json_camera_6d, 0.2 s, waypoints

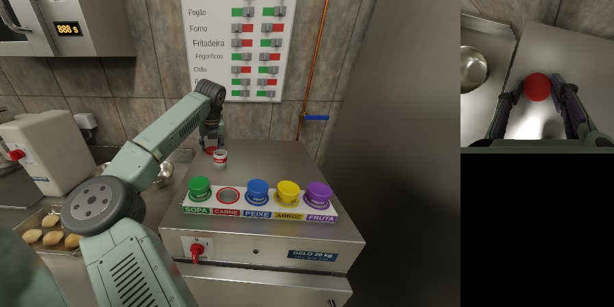R -75 -28 684, -8 58 81, 98 -8 15, 53. Base. Camera 343, 0 -87 -50
{"arm": {"position": [-0.075, -0.028, 0.684], "rotation": [-0.156, -0.813, 0.561, 0.985, -0.084, 0.153], "gripper": 0.053}, "base": [0.000, 0.000, 0.000]}

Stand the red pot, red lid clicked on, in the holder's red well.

{"arm": {"position": [-0.075, -0.045, 0.673], "rotation": [-0.157, -0.813, 0.561, 0.985, -0.084, 0.153], "gripper": 0.042}, "base": [0.000, 0.000, 0.000]}
